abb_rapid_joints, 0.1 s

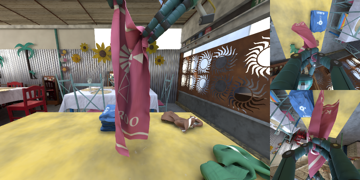R joints 102 72 -67 110 -66 48 62, 473 -41 1202, 31 70 -64, -94 13 -32, 0, tips 0 -12 144, 12 1 144, -12 0 146. L joints 113 51 -50 92 96 -99 -109, 474 53 1289, 41 -25 -88, 91 5 41, 0, tips 0 2 144, 12 2 145, -12 -4 147. Torso joints 484. Base. Head 0 10. Camera 201 0 1097, 98 0 -17, 0 -100 0
T_ROB_R: MoveAbsJ [102.2,71.7,-67.4,110.2,-66.5,48.4,62.3], vmax, fine, tool0;
T_ROB_R: g_MoveTo 0.0;
T_ROB_R: Set_thumb [0.0,-12.0,143.7];
T_ROB_R: Set_index [11.5,0.6,144.4];
T_ROB_R: Set_middle [-11.5,0.2,145.6];
T_ROB_L: MoveAbsJ [112.6,51.1,-50.0,92.3,95.5,-98.6,-109.5], vmax, fine, tool0;
T_ROB_L: g_MoveTo 0.0;
T_ROB_L: Set_thumb [0.0,1.8,144.0];
T_ROB_L: Set_index [11.5,1.8,144.9];
T_ROB_L: Set_middle [-11.5,-4.2,147.2];
Set_torso [483.9];
Set_base [0.0,0.0,0.0];
Set_head [0.0,10.1];

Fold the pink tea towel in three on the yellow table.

T_ROB_R: MoveAbsJ [102.3,71.7,-67.5,110.2,-66.5,48.5,62.3], vmax, fine, tool0;
T_ROB_R: Set_thumb [0.0,9.0,132.4];
T_ROB_R: Set_index [11.5,-14.1,135.8];
T_ROB_R: Set_middle [-11.5,-17.7,135.4];
T_ROB_L: MoveAbsJ [112.6,51.1,-50.0,92.4,95.5,-98.5,-109.5], vmax, fine, tool0;
T_ROB_L: Set_thumb [0.0,-20.3,130.2];
T_ROB_L: Set_index [11.5,17.4,135.6];
T_ROB_L: Set_middle [-11.5,17.4,135.7];
